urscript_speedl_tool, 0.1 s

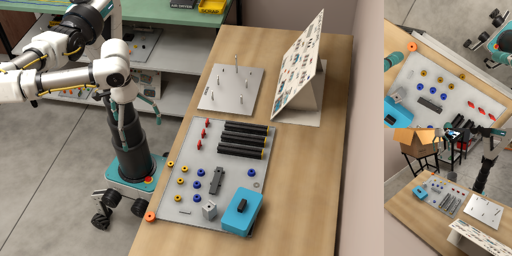R -287 1066 1026, -1 100 0, 22 0 98, 149, tips 0 -81 200, 70 40 200, -70 40 200. Base. Camera 1375, -7 72 69, 100 9 0

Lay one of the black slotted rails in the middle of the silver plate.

speedl(in_tool([-0.071, 0.061, 0.037, 0.02, 0.02, -0.62]), a=5)
rq_move(64)
set_thumb([0.000, 0.029, 0.001])
set_index([-0.016, -0.015, 0.000])
set_middle([0.016, -0.015, 0.000])
set_base([0.000, 0.000, 0.00])
